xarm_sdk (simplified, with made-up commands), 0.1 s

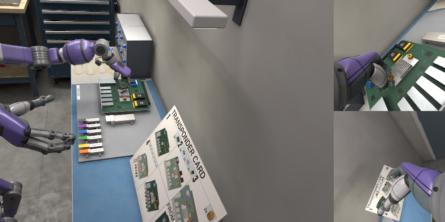R 421 -356 414, 86 43 -27, 35 -89 -30, 96, tips 15 -12 123, 21 106 124, 4 106 125, -13 107 122. L 660 295 54, 0 1 -100, -95 32 1, 7, tips 15 -32 124, 16 -62 125, 7 -45 63, -11 -43 57. Base. Camera 487 -845 815, 28 74 -61, 96 -27 11
right.set_servo_cartesian([421.0, -355.5, 413.9, -131.0, -66.2, -25.0])
right.set_gripper_position(850)
right.move_thumb(14.9, -12.0, 123.1)
right.move_index(21.1, 105.7, 124.2)
right.move_middle(3.9, 106.3, 125.3)
right.move_ring(-12.5, 106.7, 121.6)
left.set_servo_cartesian([660.0, 295.2, 53.7, 179.6, 0.3, -108.6])
left.set_gripper_position(60)
left.move_thumb(15.1, -31.8, 124.3)
left.move_index(15.6, -62.4, 124.9)
left.move_middle(6.9, -44.7, 63.0)
left.move_ring(-10.7, -43.1, 56.6)
base.move(0.0, 0.0, 0.0)

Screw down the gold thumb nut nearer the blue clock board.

right.set_servo_cartesian([421.3, -355.9, 413.7, -131.1, -66.2, -25.0])
left.set_servo_cartesian([660.4, 294.3, 53.7, 179.8, -0.2, -82.1])
left.set_gripper_position(56)
left.move_thumb(15.4, -31.5, 124.3)
left.move_index(15.7, -61.4, 124.7)
left.move_middle(6.8, -44.8, 63.0)
left.move_ring(-10.7, -43.1, 57.2)
base.move(0.2, -0.1, 0.0)
